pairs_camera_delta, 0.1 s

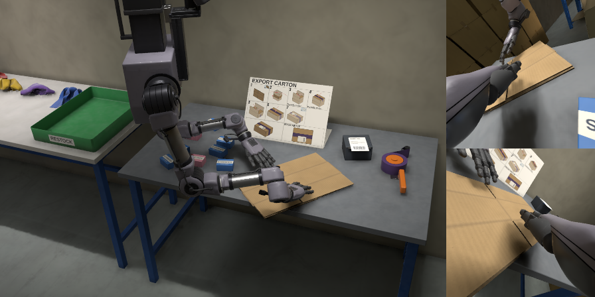R 281 230 1943, 19 72 67, 52 -65 55, 24, tips 55 104 74, 30 143 97, 5 142 113, -20 143 100, -44 120 88. L 146 89 2175, 19 91 37, -54 -22 81, 23, tips 55 -104 74, 30 -141 99, 5 -143 113, -20 -142 100, -44 -120 88. Base. Camera 2043, -7 -84 -54

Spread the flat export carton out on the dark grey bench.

R: position x=-15 y=-10 z=-12 rotation rx=-0.6 ry=-2.8 rz=-1.1 grip=+4 index index_x=+0 index_y=+0 index_z=+1 middle middle_x=+0 middle_y=+9 middle_z=-9 ring ring_x=+0 ring_y=+1 ring_z=-2 little little_x=-1 little_y=+2 little_z=-3 | L: position x=+37 y=-23 z=-7 rotation rx=+0.6 ry=+3.7 rz=+2.9 grip=+5 index index_x=+0 index_y=-2 index_z=-2 middle middle_x=+0 middle_y=-9 middle_z=-10 ring ring_x=+0 ring_y=-2 ring_z=-2 little little_x=-1 little_y=-2 little_z=-3 | base forward=+0 left=+0 turn_left=+0.0
